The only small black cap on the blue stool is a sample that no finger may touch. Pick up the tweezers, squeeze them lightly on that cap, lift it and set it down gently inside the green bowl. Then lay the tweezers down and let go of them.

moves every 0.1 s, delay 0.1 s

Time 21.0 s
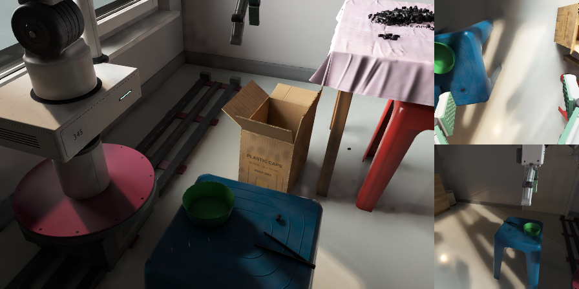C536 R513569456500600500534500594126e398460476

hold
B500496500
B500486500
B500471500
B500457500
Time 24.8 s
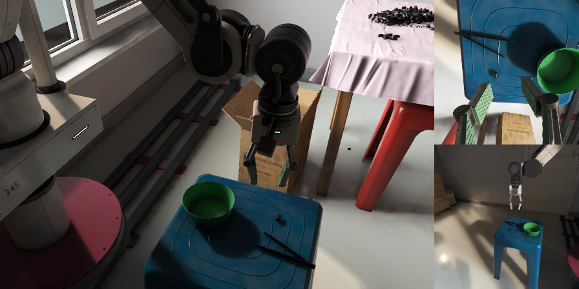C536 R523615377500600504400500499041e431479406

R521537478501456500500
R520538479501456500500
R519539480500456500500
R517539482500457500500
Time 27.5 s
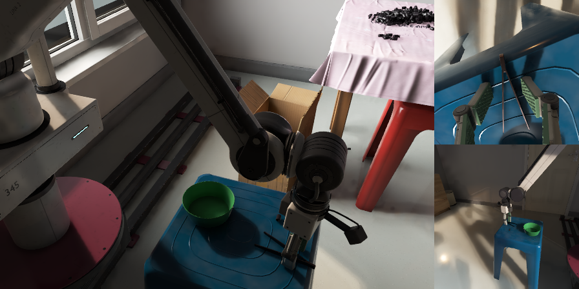C536 R536651365496600503444500417041e457507394

hold
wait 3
R500500501500500500471
hold
hold
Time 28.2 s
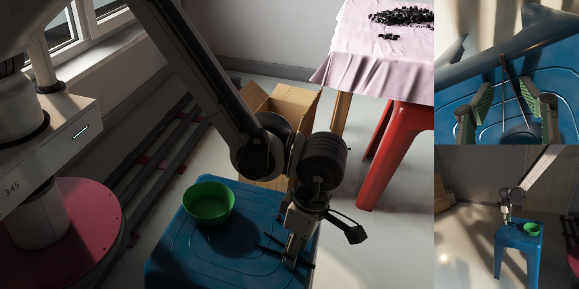C536 R536651365496600503444500417026e457507394

hold
hold
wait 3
R499494498499504498503
R497488497498509497500
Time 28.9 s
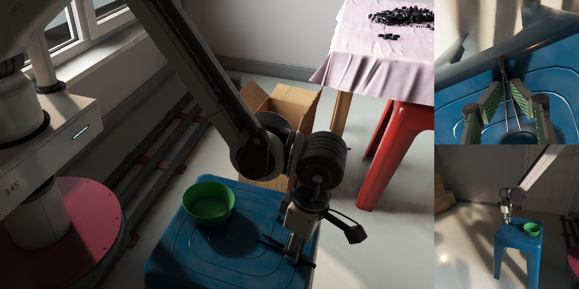C536 R536651365496600503444500417012e457507394

R495481496495517494500
R493479496492523492500
R492479499489529490500
R492480502487532490500
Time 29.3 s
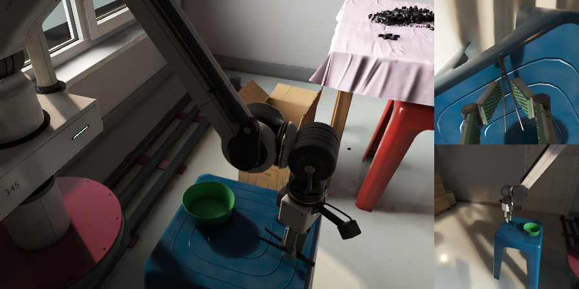C536 R534645363504600495426499433015e452499397

R492483506486534491500
R491485510484535492500
R491487513483535494500
R491488516483535496500
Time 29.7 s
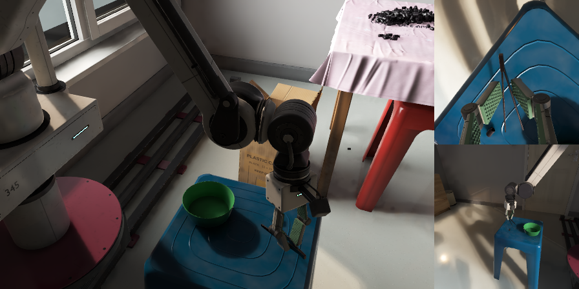C536 R532640365508597479408499462015e448493404

R492489518483535497500
R493490519483534499500
R494492520484531500500
R496495519486528501500
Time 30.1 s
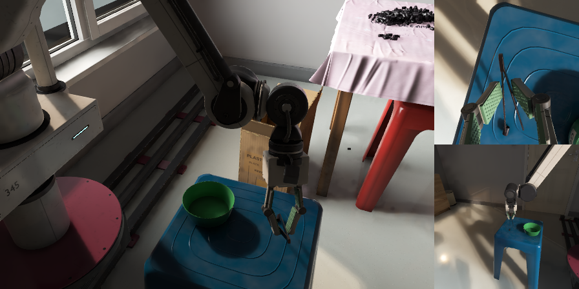C536 R529636372497590457400498504015e450493413

R497498516489522502500
R498500512492516502500
R499501507
hold
